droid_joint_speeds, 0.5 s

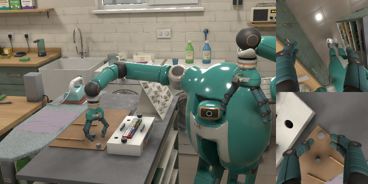R joints 65 87 -56 98 95 -86 44, 439 -420 960, 0 1 -100, 96 -28 0, 43, tips 0 -31 145, 12 29 146, -12 30 147. L joints 118 81 -73 92 -63 113 -46, 409 305 1241, 0 0 -100, 0 -100 0, 126, tips 0 75 145, 12 -74 147, -12 -74 147. Torso joints 481. Base. Camera 1362 771 1647, -68 -67 -30, -69 72 -5

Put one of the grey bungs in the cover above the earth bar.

[-0.06, -0.03, -0.11, 0.03, -0.06, 0.16, 0.03, 0.79, 0.000, 0.019, 0.000, 0.000, -0.015, 0.000, 0.000, -0.019, 0.000, -0.01, 0.00, 0.00, 0.00, 0.00, 0.00, 0.00, 0.00, 0.000, 0.000, 0.000, 0.000, 0.000, 0.000, 0.000, 0.000, 0.000, 0.001, 0.000, 0.000, 0.000]
